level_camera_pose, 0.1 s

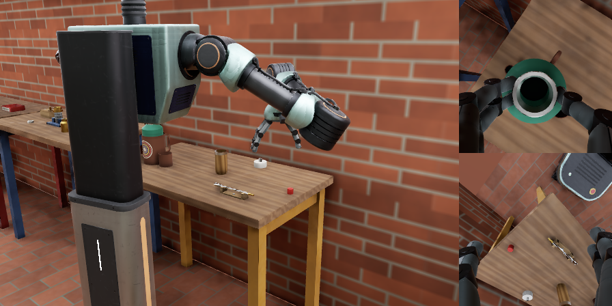R 148 369 1321, -3 99 14, -99 0 -15, 126, tips 0 -75 146, 12 74 147, -12 74 147. L -376 413 1957, 8 91 40, 98 -1 -18, 43, tips 0 30 145, 12 -29 146, -12 -30 146. Base. Camera 623, 0 28 96, 100 1 0
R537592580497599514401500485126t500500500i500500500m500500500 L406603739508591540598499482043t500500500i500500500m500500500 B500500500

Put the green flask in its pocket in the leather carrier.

L406603739508591540598499482029t500498500i500501500m500501499
